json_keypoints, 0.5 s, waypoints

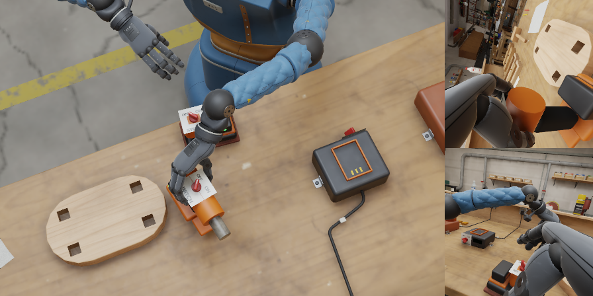R 532 -1 218, -14 60 -79, 66 65 37, 96, tips 17 -11 123, 29 103 124, 6 104 125, -18 104 121. L 828 201 185, 41 37 -83, -78 62 -10, 51, tips 18 -16 124, 27 -84 126, 6 -83 124, -16 -86 121. Camera 1310 563 1733, -35 -20 -91, -40 92 -5
{"right": {"points": [549.5, -73.6, 312.6, 493.7, -39.0, 196.7, 570.6, 36.2, 240.1], "thumb": [16.8, -10.7, 122.5], "index": [28.8, 103.3, 124.4], "middle": [5.6, 104.2, 124.8], "ring": [-17.7, 103.9, 121.3]}, "left": {"points": [778.8, 156.3, 285.2, 800.1, 222.9, 181.4, 855.4, 178.6, 188.8], "thumb": [17.9, -15.8, 123.6], "index": [26.9, -84.0, 125.7], "middle": [5.6, -83.1, 124.4], "ring": [-16.1, -86.4, 121.2]}}

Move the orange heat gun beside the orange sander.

{"right": {"points": [548.7, -73.0, 313.0, 493.0, -38.4, 197.0, 569.8, 36.8, 240.4], "thumb": [17.0, -9.9, 122.9], "index": [28.7, 103.4, 124.6], "middle": [5.6, 103.6, 124.4], "ring": [-18.0, 103.6, 121.3]}, "left": {"points": [689.4, 231.8, 287.6, 748.4, 270.5, 186.6, 766.9, 218.2, 192.8], "thumb": [15.9, -50.8, 113.6], "index": [28.4, -77.0, 125.8], "middle": [5.6, -61.5, 119.4], "ring": [-15.2, -79.6, 120.9]}}
